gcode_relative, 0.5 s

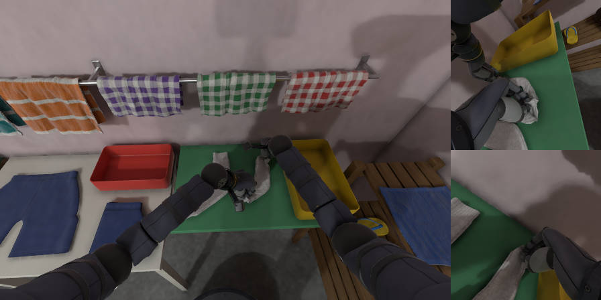R 648 -159 861, 0 0 -100, 100 -4 0, 0, tips 15 47 121, 17 58 125, 3 54 124, -12 51 122, -28 53 109. L 474 -67 863, 0 0 -100, -51 86 0, 0, tips 15 -46 122, 21 -58 125, 4 -54 125, -12 -51 122, -28 -53 109. Base. Head 0 50. Camera 127 0 1535, 64 0 -77, 0 -100 0

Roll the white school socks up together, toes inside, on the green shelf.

T1 G91 G1 X-0.4 Y-0.1 Z18.3
T2 G91 G1 X0.1 Y0.3 Z18.5
T2 M100 (index) 0.2 0.9 -0.1
T2 M100 (middle) -0.3 1.3 -0.3
